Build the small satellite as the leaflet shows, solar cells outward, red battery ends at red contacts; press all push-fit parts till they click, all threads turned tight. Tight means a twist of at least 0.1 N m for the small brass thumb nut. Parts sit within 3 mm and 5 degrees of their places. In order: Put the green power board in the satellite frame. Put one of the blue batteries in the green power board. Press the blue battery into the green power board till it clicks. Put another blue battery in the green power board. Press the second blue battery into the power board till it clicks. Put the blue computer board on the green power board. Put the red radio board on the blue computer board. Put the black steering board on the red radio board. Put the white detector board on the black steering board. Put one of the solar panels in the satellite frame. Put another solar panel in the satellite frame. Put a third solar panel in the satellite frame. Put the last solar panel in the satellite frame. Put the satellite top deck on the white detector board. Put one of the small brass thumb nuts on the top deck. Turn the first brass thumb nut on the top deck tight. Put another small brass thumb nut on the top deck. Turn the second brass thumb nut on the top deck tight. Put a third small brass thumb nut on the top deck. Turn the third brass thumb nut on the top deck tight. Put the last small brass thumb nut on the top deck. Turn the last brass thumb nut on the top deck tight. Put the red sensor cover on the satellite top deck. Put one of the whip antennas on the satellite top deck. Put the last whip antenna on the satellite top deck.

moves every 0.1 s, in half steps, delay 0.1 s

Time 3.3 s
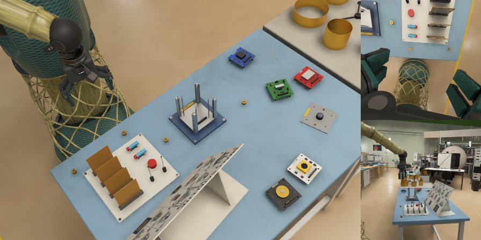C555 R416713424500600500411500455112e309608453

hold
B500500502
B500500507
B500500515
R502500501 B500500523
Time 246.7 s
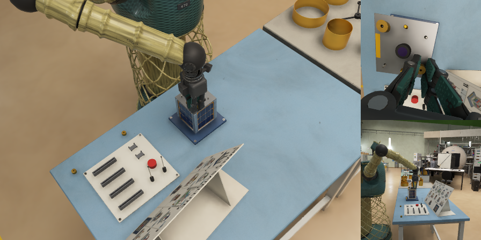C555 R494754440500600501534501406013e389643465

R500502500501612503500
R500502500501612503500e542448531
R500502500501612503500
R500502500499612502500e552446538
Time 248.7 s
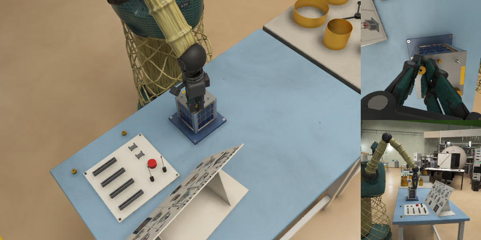C555 R494754440500600501473499596013e439608500

R500502500500506500500
hold
hold
hold
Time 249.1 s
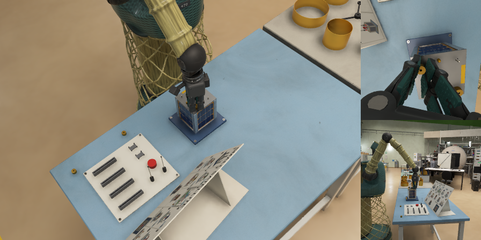C555 R494754440500600501476499597013e440608501

R500500500
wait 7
R500500500500500500510
R500500500500500500507
hold
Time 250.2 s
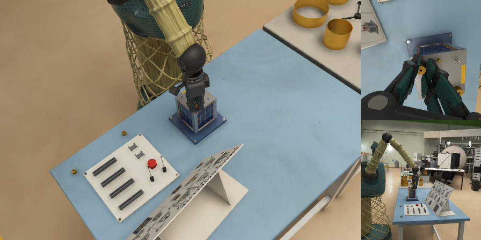C555 R494754439500600501476499597023e440608501

hold
hold
hold
hold
R499478502
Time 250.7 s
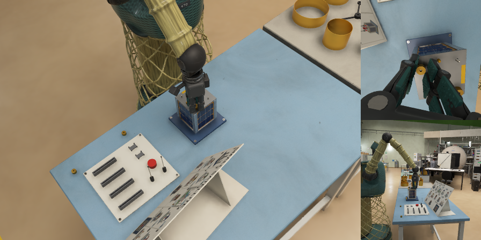C555 R494754439500600501476499597020e440608501

R496454502499496502514
R482438502499480502500
R464440500500462500500e419486512
R443472498501444498500e395500487
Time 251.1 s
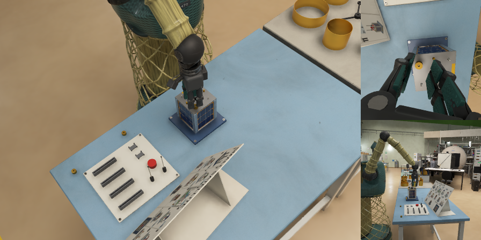C555 R491744440499600500466499594034e435605505

R427510496501432498500e393516468
R422528497500424500500e391526462
R421532499499420502500e388534462
R419530498499418502500
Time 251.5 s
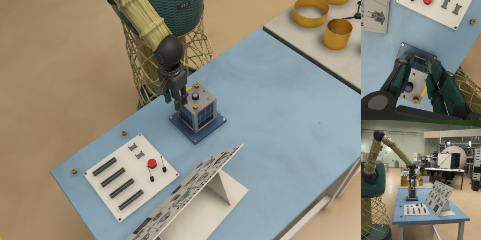C555 R476745439500600501424500565034e412607500

R419532498500418500500
R419532498500418500500e384550474
R419532498501418503500e381554479
R418530500501418503500e386560485
